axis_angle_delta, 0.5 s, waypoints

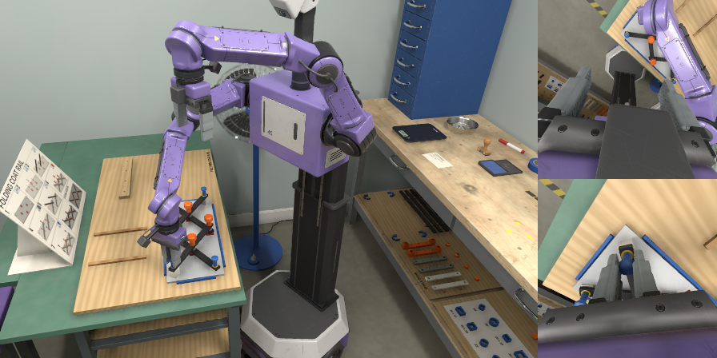R 591 7 90, 1 0 -100, 35 -94 0, 20. L 517 75 530, 0 0 -100, 0 -100 0, 94. Base. Camera 1050 885 1001, -59 -60 -54, -72 69 2

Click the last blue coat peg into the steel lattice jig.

right position: 0.0 0.0 -0.1; rotation: 0.08 0.72 0.69 0.7; gripper: 3.9
left position: 0.4 0.1 -0.1; rotation: -0.34 0.93 -0.10 0.2
